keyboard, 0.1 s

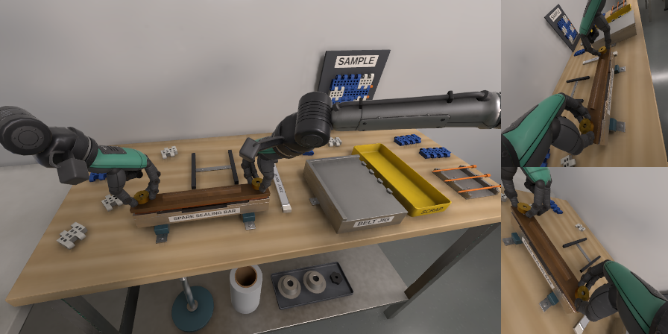R 26 350 381, 1 100 0, -57 1 82, 21, tips 16 30 124, 24 65 125, 6 66 125, -10 41 57, -21 40 52. L -219 352 333, 0 100 0, -65 0 -76, 21, tips 16 -29 124, 24 -64 126, 6 -66 125, -10 -41 58, -21 -40 52. Base. Head -12 31. Camera 1301, 2 63 78, 100 -3 0

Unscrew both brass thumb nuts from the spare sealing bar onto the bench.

R> w1 q8 x15 L> k1 q8 x15
